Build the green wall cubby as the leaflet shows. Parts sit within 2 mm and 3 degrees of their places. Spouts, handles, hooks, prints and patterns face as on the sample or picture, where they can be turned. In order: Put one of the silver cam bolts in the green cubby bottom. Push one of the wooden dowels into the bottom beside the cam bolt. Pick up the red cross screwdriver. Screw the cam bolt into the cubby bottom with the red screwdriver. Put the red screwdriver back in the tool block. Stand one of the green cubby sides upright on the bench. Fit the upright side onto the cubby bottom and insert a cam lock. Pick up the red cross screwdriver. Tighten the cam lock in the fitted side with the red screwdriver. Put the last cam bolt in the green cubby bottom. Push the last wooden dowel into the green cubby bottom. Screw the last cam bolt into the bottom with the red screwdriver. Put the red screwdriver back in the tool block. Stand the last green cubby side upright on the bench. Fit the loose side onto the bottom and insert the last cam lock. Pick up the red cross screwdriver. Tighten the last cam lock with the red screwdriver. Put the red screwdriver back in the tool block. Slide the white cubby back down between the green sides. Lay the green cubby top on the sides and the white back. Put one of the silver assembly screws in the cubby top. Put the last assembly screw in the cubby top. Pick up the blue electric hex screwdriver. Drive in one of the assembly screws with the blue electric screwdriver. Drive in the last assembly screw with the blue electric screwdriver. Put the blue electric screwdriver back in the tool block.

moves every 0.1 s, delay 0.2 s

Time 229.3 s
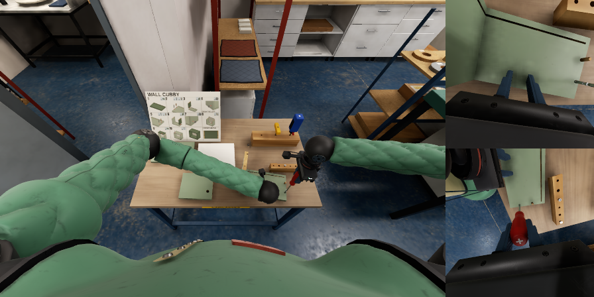C555 R577669330500600500516500599027e683574276 L545709332508592538598500481030e424628347 E500554

R500507499500513501500
R500507499500512501500
R499507499501512501500
R499507499501513500500
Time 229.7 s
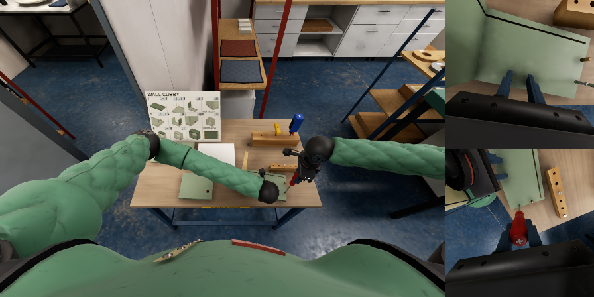C555 R577669329500600499530500595027e683574276 L545709332508592538598500481030e424628347 E500554

R499507499500513500500
R499507499500512501500
R500507499501512501500
R499507499501512501500
